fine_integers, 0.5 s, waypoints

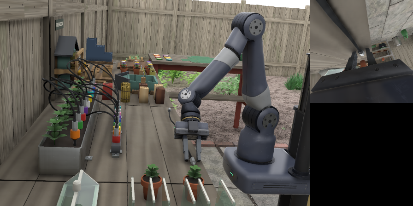R 375 240 16, 2 72 -70, -100 4 0, 29. Base. Camera 626 1259 472, -11 -96 -26, -99 9 7
37537,23980,1555,-17146,17805,7262,2897,0,0,0

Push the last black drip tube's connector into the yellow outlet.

37606,24014,1374,-17148,17844,7260,0,18,44,2
